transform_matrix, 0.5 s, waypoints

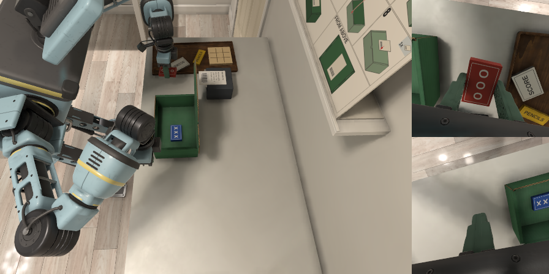R 420 -320 169, 0 0 -100, 4 100 0, 0. L 462 105 107, 0 0 -100, 11 99 0, 44. Base. Camera 554 -652 898, 5 48 -87, 100 -5 3
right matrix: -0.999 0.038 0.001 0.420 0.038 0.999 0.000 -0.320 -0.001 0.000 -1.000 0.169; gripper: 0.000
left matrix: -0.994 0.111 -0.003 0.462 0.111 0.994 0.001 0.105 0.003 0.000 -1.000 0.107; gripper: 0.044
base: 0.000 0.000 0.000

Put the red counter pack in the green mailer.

right matrix: -0.999 0.038 0.001 0.420 0.038 0.999 0.001 -0.321 -0.001 0.001 -1.000 0.169
left matrix: -1.000 -0.020 0.006 0.488 -0.020 1.000 0.000 -0.054 -0.006 0.000 -1.000 0.103; gripper: 0.034
